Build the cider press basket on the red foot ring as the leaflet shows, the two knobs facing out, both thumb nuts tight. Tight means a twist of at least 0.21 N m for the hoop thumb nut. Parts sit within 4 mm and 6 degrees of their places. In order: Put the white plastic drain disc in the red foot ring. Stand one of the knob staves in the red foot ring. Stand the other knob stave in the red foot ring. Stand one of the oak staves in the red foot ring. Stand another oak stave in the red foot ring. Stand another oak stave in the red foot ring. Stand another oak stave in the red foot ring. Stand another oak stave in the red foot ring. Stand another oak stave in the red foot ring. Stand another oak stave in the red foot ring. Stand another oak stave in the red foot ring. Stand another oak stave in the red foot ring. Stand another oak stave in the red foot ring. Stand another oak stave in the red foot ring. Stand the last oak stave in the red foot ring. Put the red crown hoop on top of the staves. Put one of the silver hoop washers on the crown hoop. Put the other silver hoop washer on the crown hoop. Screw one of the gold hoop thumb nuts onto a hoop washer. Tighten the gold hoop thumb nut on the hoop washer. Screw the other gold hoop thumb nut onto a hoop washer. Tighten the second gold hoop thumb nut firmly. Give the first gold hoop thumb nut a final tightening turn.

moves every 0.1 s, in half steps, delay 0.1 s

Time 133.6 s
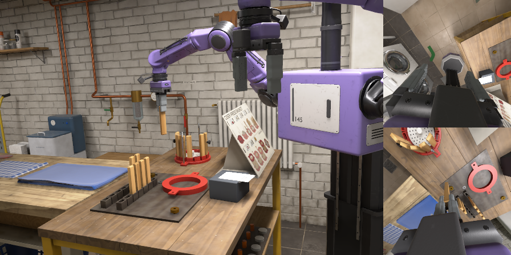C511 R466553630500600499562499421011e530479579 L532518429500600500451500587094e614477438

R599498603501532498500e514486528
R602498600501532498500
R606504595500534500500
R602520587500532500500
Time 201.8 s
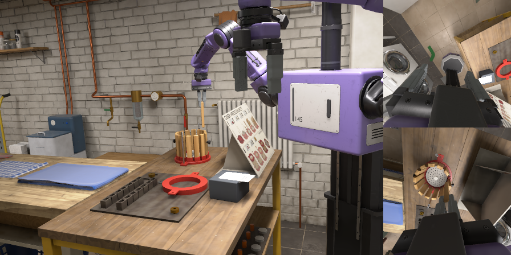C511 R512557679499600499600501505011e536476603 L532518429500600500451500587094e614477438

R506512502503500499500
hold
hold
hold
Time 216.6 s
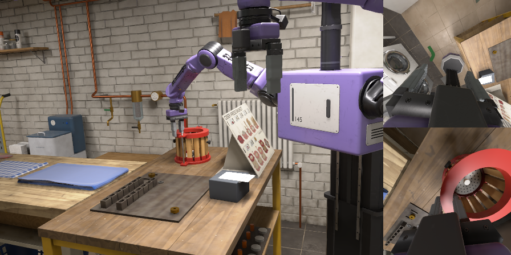C511 R478591669500600500587500549029e521495608 L532518429500600500451500587094e614477438

hold
hold
R500502500
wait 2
R500498500501500498500
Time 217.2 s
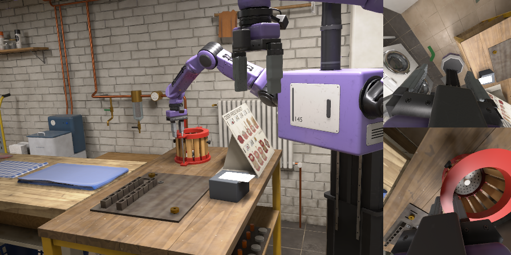C511 R479591669500600500587500550029e520496609 L532518429500600500451500587094e614477438

hold
hold
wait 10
R500500500500500500514
hold
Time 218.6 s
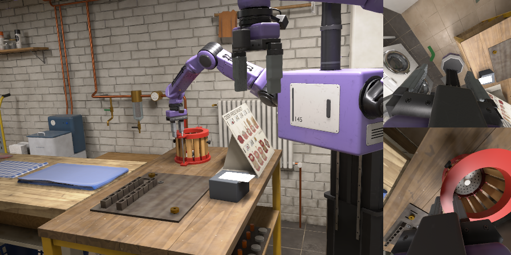C511 R478591669501600500587500550030e520496609 L532518429500600500451500587094e614477438

hold
hold
R503494499
R503480499
R501456496500500500497
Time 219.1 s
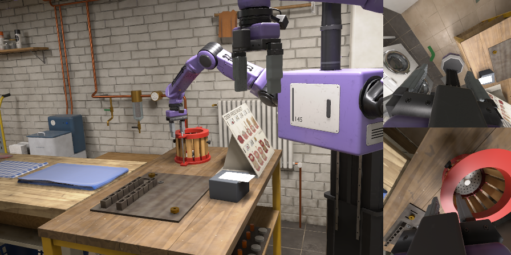C511 R478591669501600500587500550043e520496609 L532518429500600500451500587094e614477438

R497422489500498500500
R489406469499494502500
R474422431500486500500
R462452395500480500500
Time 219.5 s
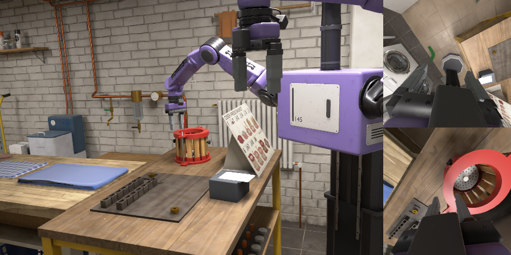C511 R477580667500600500586500551040e523491606 L532518429500600500451500587094e614477438

R452480369500474500500
R446496359500472500500e498484415
R445504356500470500500
R445510356498470499500
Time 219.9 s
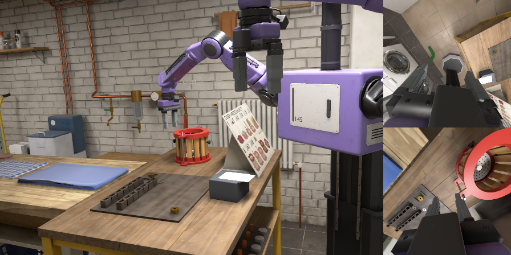C511 R470576647500600500578500562040e524486595 L532518429500600500451500587094e614477438

R447518357498470499500
R448528360498470499500
R449544364500470500500
R451560371500470500500
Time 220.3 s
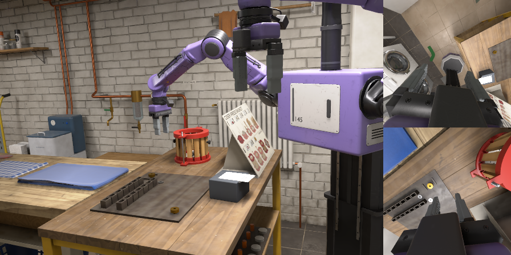C511 R462579625500600500567500574040e523486583 L532518429500600500451500587094e614477438

R453576378499470502500e474542450
R458588383497470501500e470550455
R458594388497470501500
R460598390497472501500
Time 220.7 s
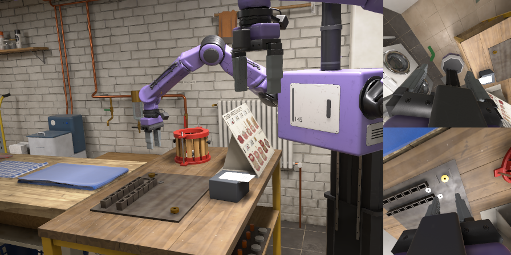C511 R454590606500600500554500584040e519491575 L532518429500600500451500587094e614477438

R461598393499472502500
R465592405499476502500
R474578431499482502500
R484558459
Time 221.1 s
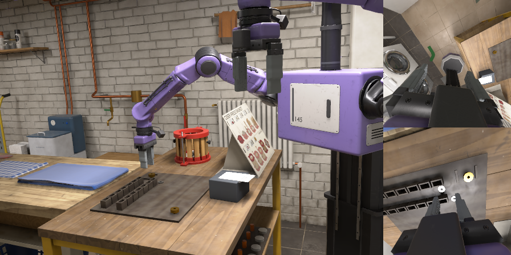C511 R448606590500600500541500591040e514502569 L532518429500600500451500587094e614477438

R493534483499494502500
R497516495
hold
R500502500500500500500
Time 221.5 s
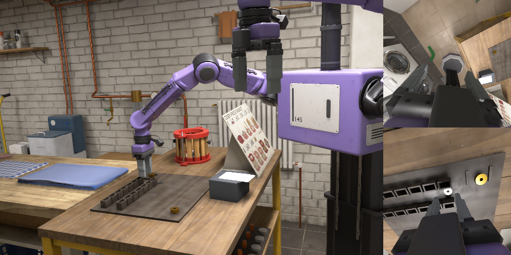C511 R447611586500600500538500592040e512507568 L532518429500600500451500587094e614477438

R500500500
hold
hold
hold
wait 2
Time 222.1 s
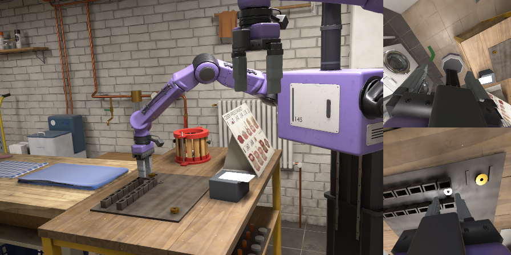C511 R447612586500600500538500592040e512507568 L532518429500600500451500587094e614477438

hold
R499502502500496500500
R499506504500490500500
R498522506500486500500
R498538506500484500500
R498550506
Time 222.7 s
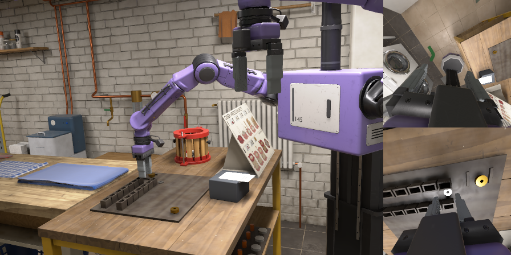C511 R446612586500600500535500594040e512508568 L532518429500600500451500587094e614477438

R499552504
R499540502
R500528500
R500514500500500500500
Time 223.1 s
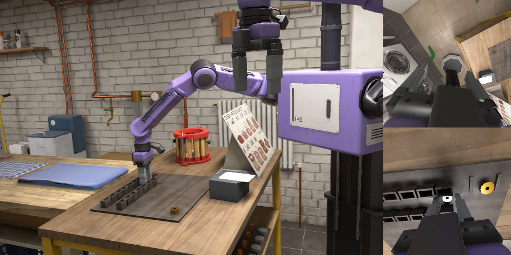C511 R446620587500600500530500595040e510513570 L532518429500600500451500587094e614477438

Re500508494
hold
hold
hold
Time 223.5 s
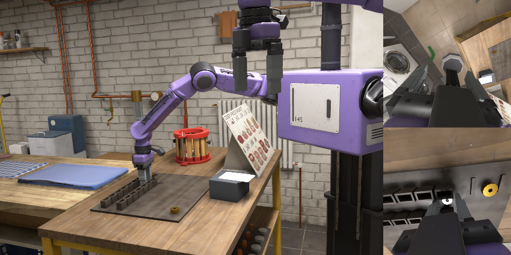C511 R446622587500600500530500595040e509515569 L532518429500600500451500587094e614477438

hold
R503500499500500500461
hold
hold
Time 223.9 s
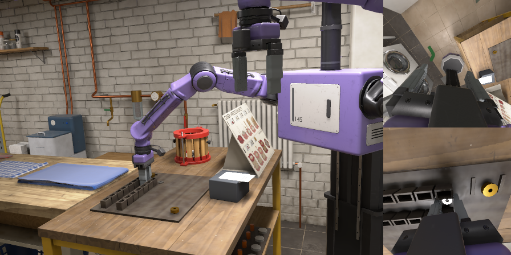C511 R446622587500600500530500595022e509515569 L532518429500600500451500587094e614477438

hold
R500496500
R500484500
R499464502
R499430502
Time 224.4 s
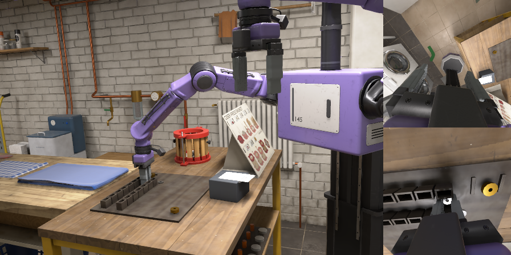C511 R446621587500600500530500595022e510514569 L532518429500600500451500587094e614477438

R501400509
R508388534
R518388562
R524400590e526434536
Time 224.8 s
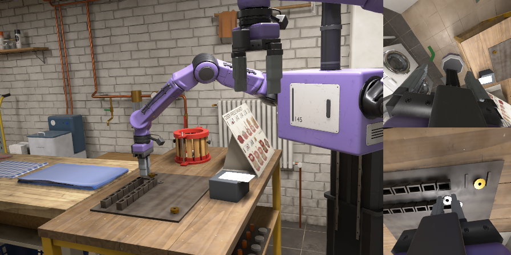C511 R446609588500600500530500595022e513505569 L532518428500600500451500587094e614477438

R527408605
R529412614
R530414617
R531418619
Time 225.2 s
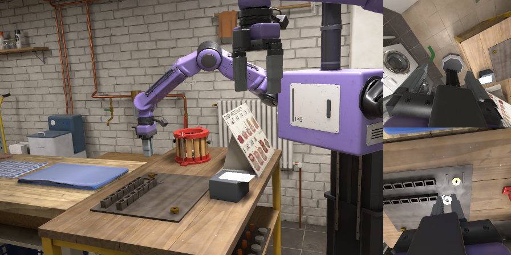C511 R450593603500600499530501595022e517495576 L532518429500600500451500587094e614477438

R532426622
R535440627
R535454633
R534468637e507496569
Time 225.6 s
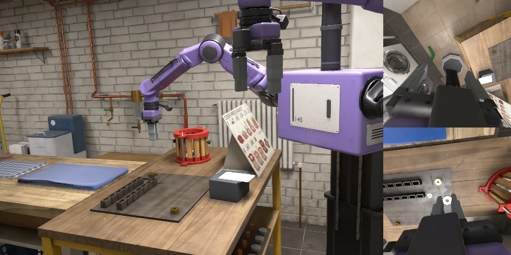C511 R455581622500600499530501595022e521489585 L532518428500600500451500587094e614477438

R535480639e504506573
R535488639e503514575
R536492642e503520581
R536494642e505526583
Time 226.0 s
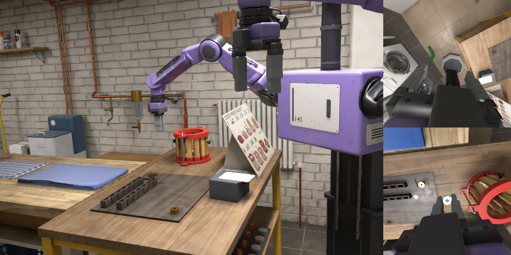C511 R461577644500600499530501595022e522489597 L532518429500600500451500587094e614477438

R536494642
R536496642
R536494642
R541494641
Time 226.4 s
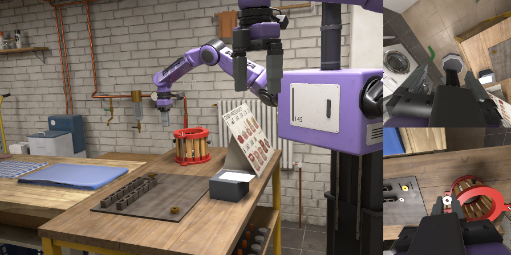C511 R466576666500600499530501595022e523493611 L532518429500600500451500587094e614477438

R546494639
R561494631
R577494619
R600496595
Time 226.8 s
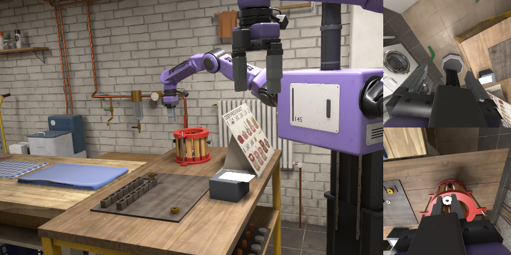C511 R473575688500600499530501595022e526502626 L532518429500600500451500587094e614477438

R618496571e532476517
R631496550e523460495
R631494536e511460480
R610492525e505468483
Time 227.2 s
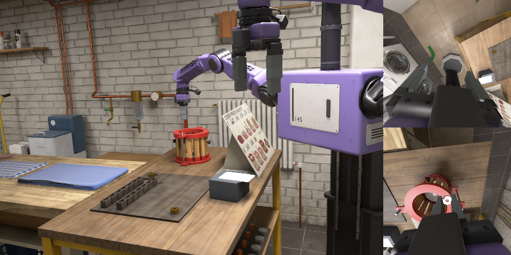C511 R490575701500600499530501595022e532501631 L532518429500600500451500587094e614477438

R581494517
R549498510
hold
hold
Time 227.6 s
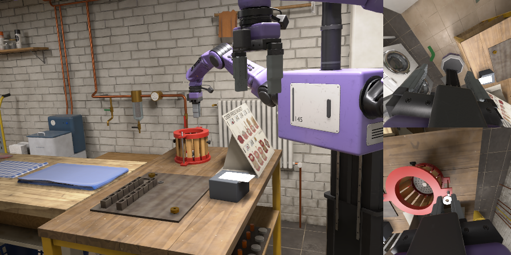C511 R504574704500600500530500595022e533496629 L532518429500600500451500587094e614477438

hold
hold
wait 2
R500502500
R500506500
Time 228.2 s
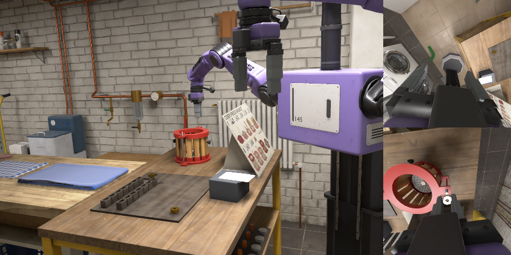C511 R506574704500600500530500595022e533496629 L532518429500600500451500587094e614477438

R498510499
R498514499
R498516499
R500516500
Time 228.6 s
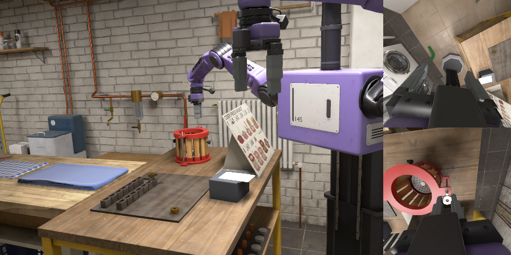C511 R505575704500600500530500595022e533496629 L532518429500600500451500587094e614477438

R500516500
R500514500
R500514500
R500514500
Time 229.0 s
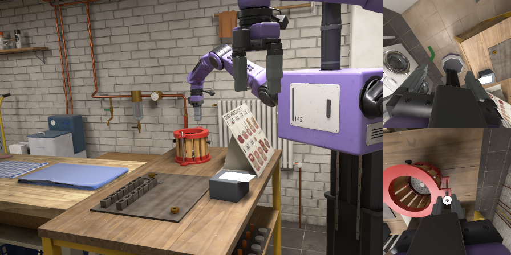C511 R505578704500600500530500595022e533497629 L532518429500600500451500587094e614477438

R500516500
R500516500
R501516498
R501516498
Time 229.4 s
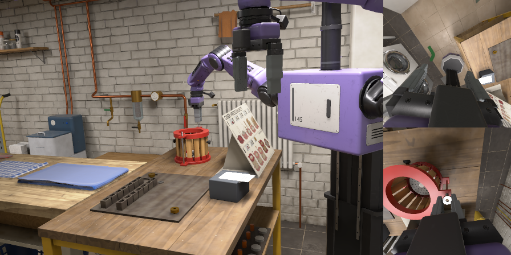C511 R505580705500600500530500595022e532498630 L532518429500600500451500587094e614477438

R501516498
R502516501
R502514501
R500514500
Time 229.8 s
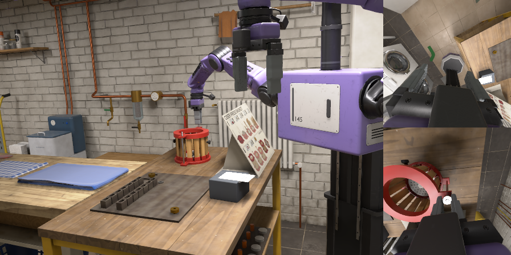C511 R505583704500600500530500595022e532499630 L532518429500600500451500587094e614477438

R500514500
R500516500
R500516500
R500516500
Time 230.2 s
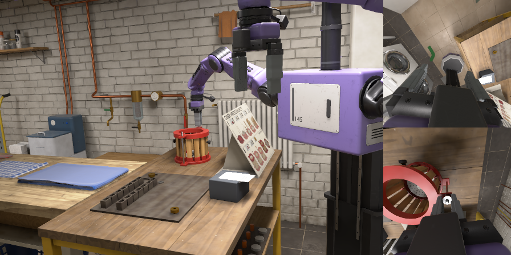C511 R505585704500600500530500595022e532500631 L532518429500600500451500587094e614477438

hold
hold
hold
hold
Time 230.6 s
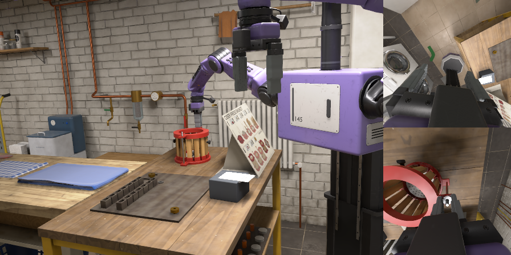C511 R505587704500600500530500595022e532501631 L532518429500600500451500587094e614477438

hold
R500502500
hold
R501502498
hold
hold
hold
R500502500500500500514
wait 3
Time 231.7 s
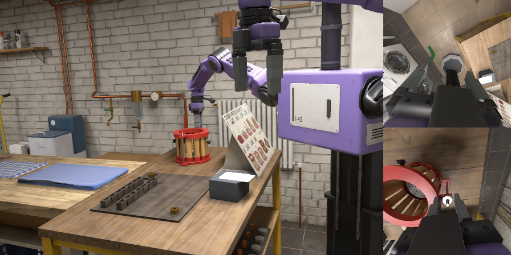C511 R505587704500600500530500595036e532501631 L532518429500600500451500587094e614477438

R500492500
R500476500
R499444497500500500505
R496406492500498500500
R483388474500494500500
